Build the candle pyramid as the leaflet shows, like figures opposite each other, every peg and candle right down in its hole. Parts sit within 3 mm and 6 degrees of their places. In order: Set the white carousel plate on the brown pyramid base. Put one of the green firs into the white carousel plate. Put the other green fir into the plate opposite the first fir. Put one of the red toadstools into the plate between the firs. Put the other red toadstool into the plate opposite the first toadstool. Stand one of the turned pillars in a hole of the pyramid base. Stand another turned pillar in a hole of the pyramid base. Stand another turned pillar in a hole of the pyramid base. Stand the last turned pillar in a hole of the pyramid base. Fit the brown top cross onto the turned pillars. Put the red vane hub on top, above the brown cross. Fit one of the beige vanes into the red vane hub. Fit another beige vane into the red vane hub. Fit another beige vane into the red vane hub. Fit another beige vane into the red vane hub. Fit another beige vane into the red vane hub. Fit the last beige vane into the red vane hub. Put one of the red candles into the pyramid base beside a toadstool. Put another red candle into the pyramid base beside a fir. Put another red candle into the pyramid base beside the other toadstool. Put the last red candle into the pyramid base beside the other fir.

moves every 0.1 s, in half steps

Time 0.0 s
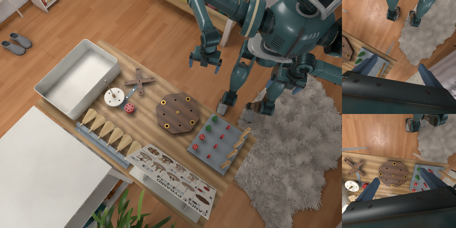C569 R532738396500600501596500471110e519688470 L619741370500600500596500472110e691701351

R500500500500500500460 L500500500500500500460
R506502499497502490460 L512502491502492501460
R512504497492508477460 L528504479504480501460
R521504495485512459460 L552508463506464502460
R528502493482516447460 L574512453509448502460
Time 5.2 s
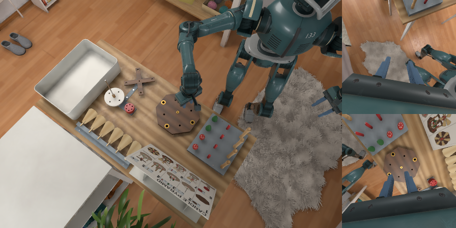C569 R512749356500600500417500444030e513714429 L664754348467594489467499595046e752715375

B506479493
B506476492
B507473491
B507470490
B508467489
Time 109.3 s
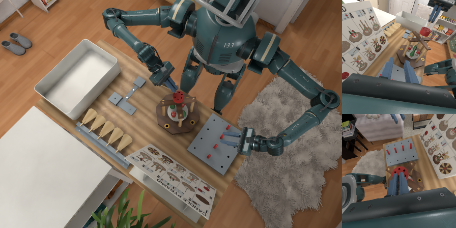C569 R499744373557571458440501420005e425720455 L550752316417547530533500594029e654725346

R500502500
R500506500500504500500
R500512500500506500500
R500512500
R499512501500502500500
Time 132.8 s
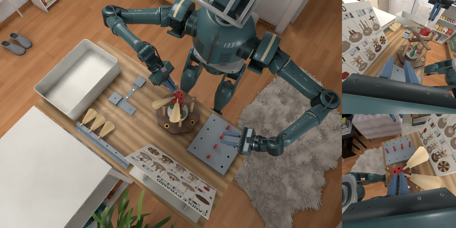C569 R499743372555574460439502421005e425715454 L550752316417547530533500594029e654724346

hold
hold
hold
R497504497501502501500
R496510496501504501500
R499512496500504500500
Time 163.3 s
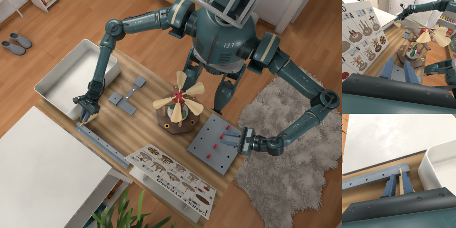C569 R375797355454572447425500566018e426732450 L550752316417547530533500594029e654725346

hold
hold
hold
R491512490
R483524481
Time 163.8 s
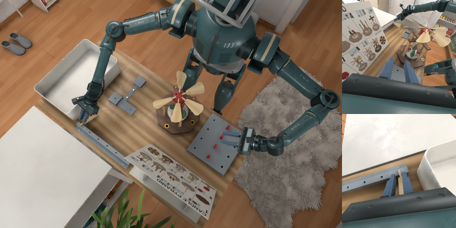C569 R373799354453572449426500567018e426733448 L550751316417547530533500594029e654725346

R480532478501500501500
R481528479
R485520484
R491512490
R496506496
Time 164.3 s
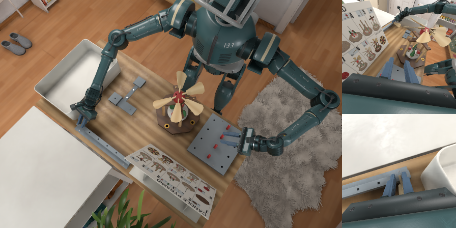C569 R369805350453572449426499567018e429737439 L550752316417547530533500594029e654725346

hold
hold
R500500500500500500482
hold
hold
hold
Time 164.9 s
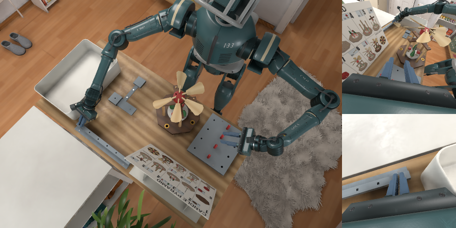C569 R369805350452572449426499568005e429737439 L550752316417547530533500594029e654725346

hold
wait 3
R500492500
R500484500
R500476500
R503470500
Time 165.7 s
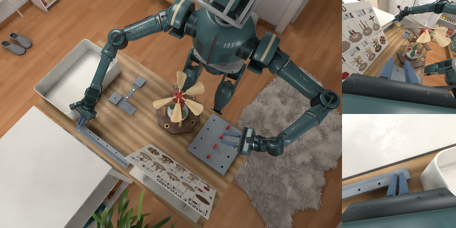C569 R369802350452572449426499567005e429736440 L550752316417547530533500594029e654725346

R513462502500494500500e490472519
R531450505500488500500
R562444509501478499500
R590448511501466499500
R603450513501460499500
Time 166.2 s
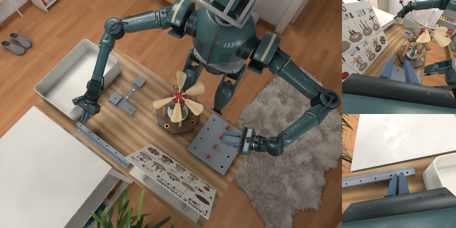C569 R381790352461572443417498555005e425728451 L550752316417547530533500594029e654724346

R608448514503460497500
R608448514503460497500
R607448512503458497500
R607448515503458497500
R607448515503460500500
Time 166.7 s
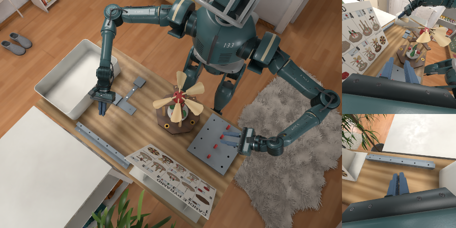C569 R409776356484573434402498522005e425723466 L550752316417547530533500594029e654724346

R610448515503460500500
R610448515503458497500e503482521 Le500502500
R608448516503458497500
R608448516503458497500
R608448516501460499500
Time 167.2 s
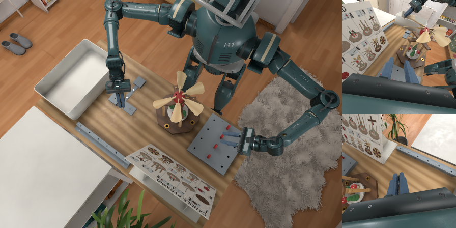C569 R434763360506575434401498489005e425720471 L550752316417547530533500594029e654725346

R608446516501460499500
R609448518504458499500
R609450518504458499500
R612454518501460499500
R614460520501460499500e499478469
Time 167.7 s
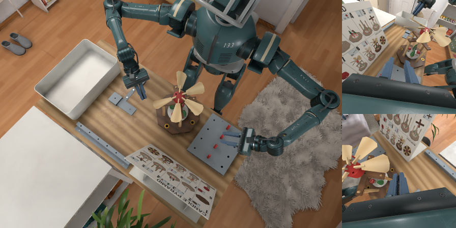C569 R465749366531576443412499452005e425716468 L550752316417547530533500594029e654725346

R616466520503458497500
R616472520503458497500
R611478519503462497500
R599482519501466499500
R571498514501476499500
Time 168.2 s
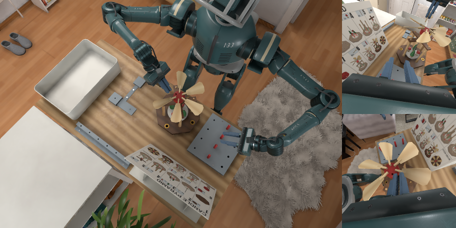C569 R491742371548577457432501426005e425712455 L550752316417547530533500594029e654725346

R542514508501486499500
R517516504
hold
hold
hold
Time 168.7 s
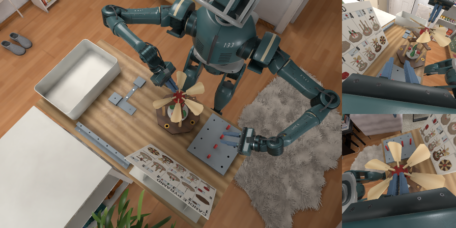C569 R499744372552577462439502420005e426712452 L550752316417547530533500594029e654725346

R503506497
R504510496
R504512496
R501512499e500494503
R500514500e500498503
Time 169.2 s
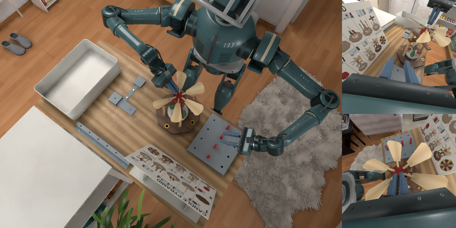C569 R500747372552577463439502420005e426712451 L550752316417547530533500594029e654725346

R500512500
hold
hold
hold
R500508500
R499514499
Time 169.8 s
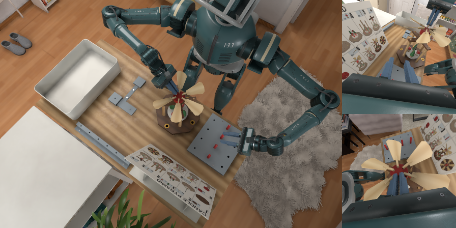C569 R500749372552577462439502421005e426713452 L550752316417547530533500594029e654725346

R500518500
R500514500
R500510500
R499506501
hold
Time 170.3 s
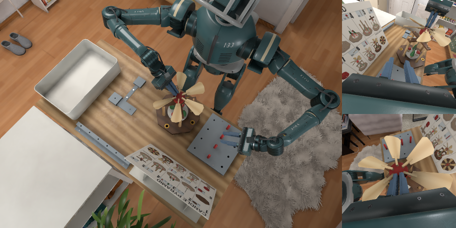C569 R500751372552576462439502421005e425714452 L550751316417547530533500594029e654725346

hold
R500506500501500501510 L499518493501502501500
R499502501501500501509 L498536486503504503500
R491490508 L497560479501508504500
R479472516501500501540 L497574473501510507500
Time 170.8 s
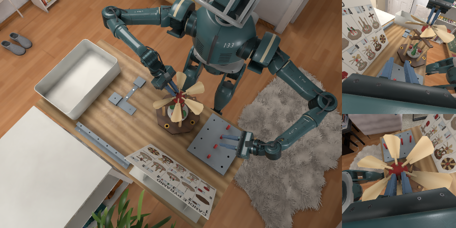C569 R499750372552577462439502421014e425714453 L550758313417545532536500593029e652727344

R457464524501504501540 L496586469504512507500
R436466524503510503540 L495590467504512507500e449538470
R415480525504516504537 L495592467502512506500e444538470
R401494524507520505500 L495590467501510507500
R395504523507524505500 L496586469502510506500
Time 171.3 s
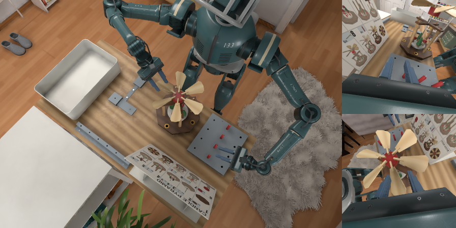C569 R481744379546579459431502428050e425715468 L549782305418538542546500589029e638738337

R394504522507524505500 L496576471502510506500
R394504525508524506500 L497560479502508506500
R392504526507524507500 L498542483
R394504525507526507500 L501522492500502500500
R395504523508524506500
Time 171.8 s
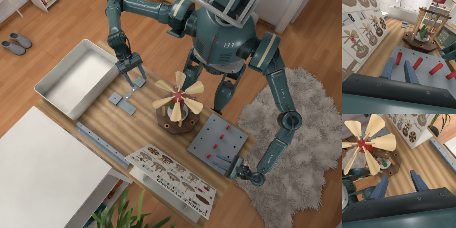C569 R453745385532584455417502445060e428718482 L548795300419534548551501586029e625747334

R399504522508524506500
R409504521505522506500
R430502517505516506500
R450500513504510504500
R474500504501506501500
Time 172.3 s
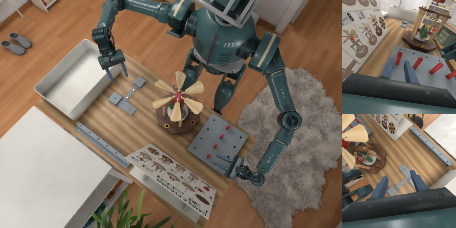C569 R432746389521587455409501459060e429719485 L548795300419534548551500586029e625747334

hold
hold
hold
L485506508
L471514518501500501500
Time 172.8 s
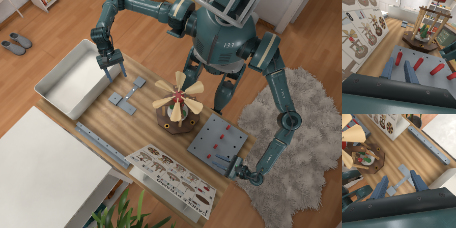C569 R431746389520587455408501460060e429719486 L547796300419535548551500586029e625747334

L460518525
L462516523
L471510518
L484506512
hold
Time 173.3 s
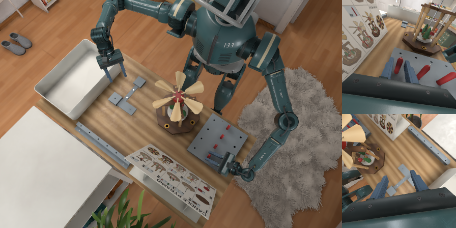C569 R431746389520587455408501460060e429719486 L539799305419534548551500586029e623750334

L499502501
hold
L500500500499500501471
hold
L500500500500500500500
L500500500
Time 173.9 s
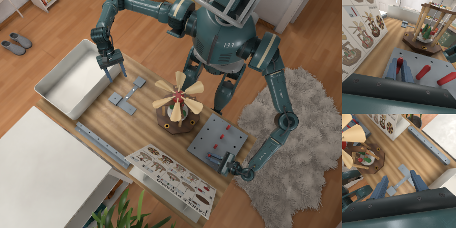C569 R431746389520587455408501460060e429719486 L539799305419534548551501586013e623750334

hold
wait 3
L500490500
L500480500
L501474499
L499472501e509480495
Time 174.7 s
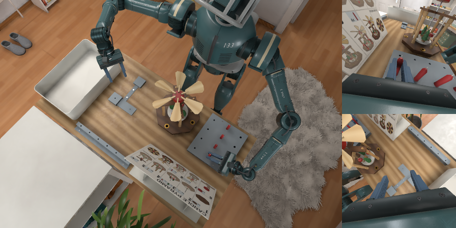C569 R431746389520587455408501460060e429719486 L539796305419534548551501586013e624748334

L490464506500502500500
L478462517500506500500
L452474540500510500500
L431490558500514500500
L418496567500518500500
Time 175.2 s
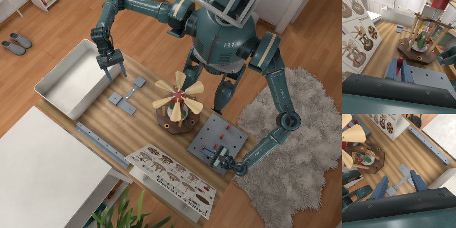C569 R431746389520587455408501460060e429719486 L528789314424534555558501581013e622745332

L418498567500518500500
L419498569500518500500e444504491
L421500567500516500500e440502492
L420498566500516500500
L421498567500518500500
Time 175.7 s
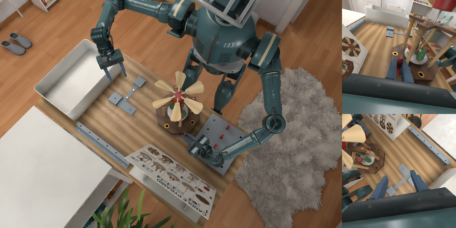C569 R431746389520587455408501460060e429719486 L506789332434534567571500571013e607747330

L421498567500518500500
L420498566500516500500
L426500561500514500500
L436502554500514500500
L457512538500510500500
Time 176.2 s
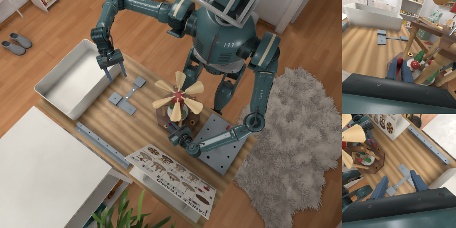C569 R431746390520587455408501460060e429719486 L487789348444534576580500559013e586749333

L478522520
L493520507
L499508501499500501500
Le497494497
hold
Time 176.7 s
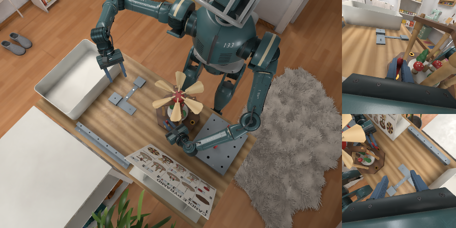C569 R431746389520587455408501460060e429719486 L485792350445534576581501559013e582751334

hold
L499504499
L497510500
L499512501
L500512500
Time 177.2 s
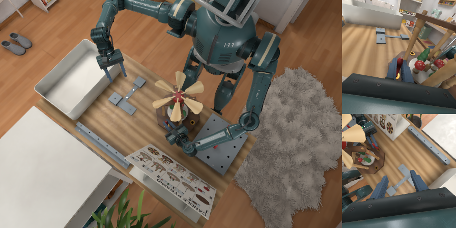C569 R431746389520587455408501460060e429719486 L485794350445534576581501559013e581751335

L500512500
L500514500
L500516500
L500518500
L500520500
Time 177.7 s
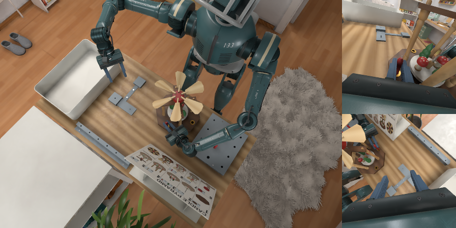C569 R431746389520587455408501460060e429719486 L485798350445534576581501559013e580753336

L500518500
hold
L500504500
hold
hold
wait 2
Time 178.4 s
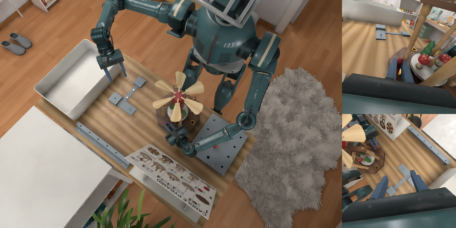C569 R431746389520587455408501460060e429719486 L485800350445534576581501559013e579754337

L500502500499500499511
hold
hold
hold
L508496491
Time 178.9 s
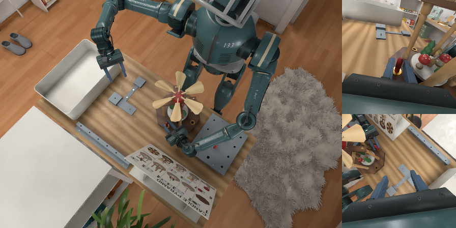C569 R431746389520587455408501460060e429719486 L485800350445535576581500559024e579754337

L517488474
L535480458500500500506
L554470449
L571464448
L584458450501498501500e578470474
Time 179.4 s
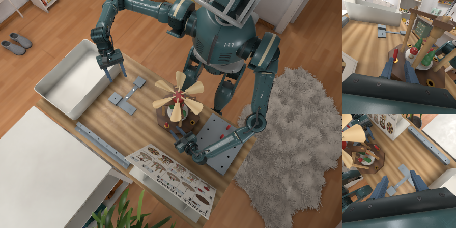C569 R431746389520587455408501460060e429719486 L496794339445535576581501559030e588751333

L591456454
L593454455500498500500
L593456455
L595456453501498499500
L598466453
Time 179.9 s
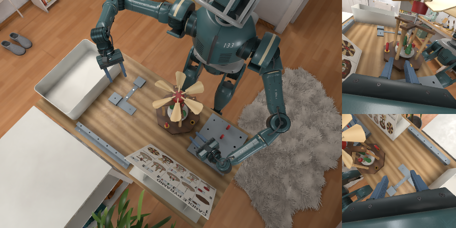C569 R431746389520587455408501460060e429719486 L523781326443534574579500561030e610743329

L599478452500498500500e563478505
L599500452e548488506
L595524453500498500500e534500508
L589548459
L577562464
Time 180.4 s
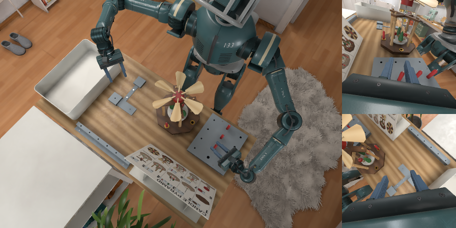C569 R431746389520587455408501460060e429719486 L546784315441535573578501562030e621741331

L560564471501498499500
L539552481
L522532491500500500500
L509514498
L501504499
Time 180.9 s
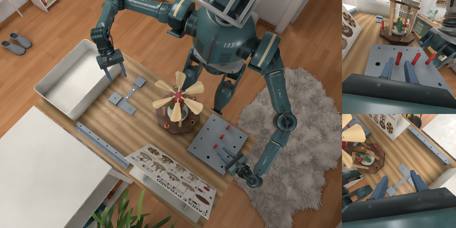C569 R431746389520587455408501460060e429719486 L556795311440534573578501563030e619747332

hold
hold
L489506515
L479514527
L474518534
L474516534
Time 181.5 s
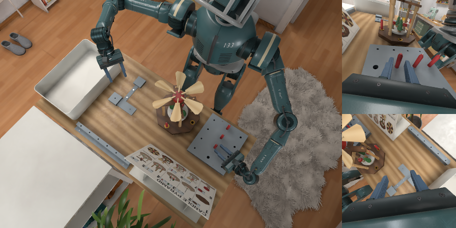C569 R431746389520587455408501460060e429719486 L552798315441534573578500563030e621748333

L480512526
L488508516
L495504507
hold
hold
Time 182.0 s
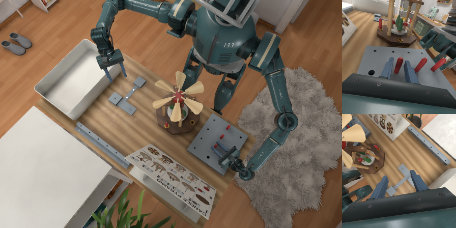C569 R431746389520587455408501460060e429719486 L549800319441534573578500563030e622748333

L500498500500500500470
hold
hold
hold
hold
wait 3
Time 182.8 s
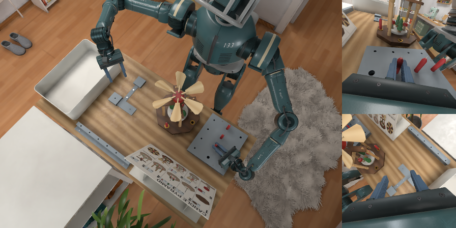C569 R431746389520587455408501460060e429719486 L549800319441534573578500563013e622748333

L500492500
L500482500
L500474500
L499470501
L492464509500504500500e509478495
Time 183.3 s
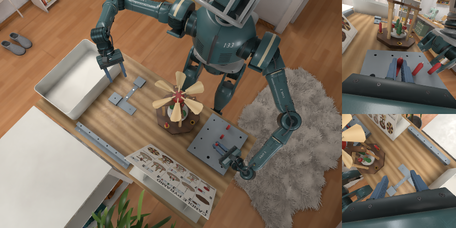C569 R431746389520587455408501460060e429719486 L549794320441535573578500563013e624746333

L483462520500508500500e503476495
L465474545500516500500e488488492
L449488569501524501500e471500491
L440496580501528501500
L440496580500528500500
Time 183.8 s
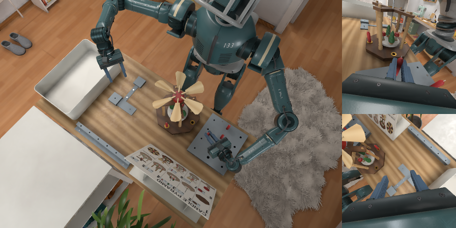C569 R431746389520587455408501460060e429719486 L537789334455534583588500547013e619744331

L440496580500528500500
L440496580500528500500
L445498573500526500500
L452502564500522500500e439504498
L469512543500514500500
